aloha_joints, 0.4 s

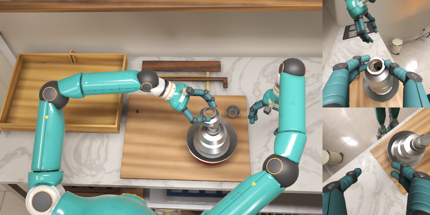R joints 143 71 -117 57 132 -115 -57, 504 -374 1120, -32 12 -94, 36 93 0, 67, tips 0 -43 145, 12 42 146, -12 41 146. L joints 134 45 -83 89 136 -36 55, 484 -184 1165, 4 -85 -53, -99 5 -16, 34, tips 0 26 145, 12 -21 146, -12 -28 147. Torso joints 415. Base. Camera -143 -283 2282, 46 20 -86, 28 -96 -7
[2.342, 0.787, -1.454, 1.559, 2.370, -0.635, 0.963, 0.27, 0.000, 0.026, 0.145, 0.012, -0.021, 0.146, -0.012, -0.028, 0.147, 2.494, 1.247, -2.038, 0.990, 2.302, -2.003, -1.001, 0.53, 0.000, -0.043, 0.145, 0.012, 0.042, 0.146, -0.012, 0.041, 0.146, 0.415, 0.000, 0.000, 0.000]

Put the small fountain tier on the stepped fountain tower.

[2.324, 0.741, -1.482, 1.568, 2.323, -0.572, 0.985, 0.16, 0.000, 0.025, 0.145, 0.012, -0.023, 0.146, -0.012, -0.023, 0.146, 2.494, 1.246, -2.038, 0.989, 2.302, -2.003, -1.000, 0.54, 0.000, -0.043, 0.145, 0.012, 0.042, 0.146, -0.012, 0.042, 0.146, 0.415, 0.000, 0.000, 0.000]
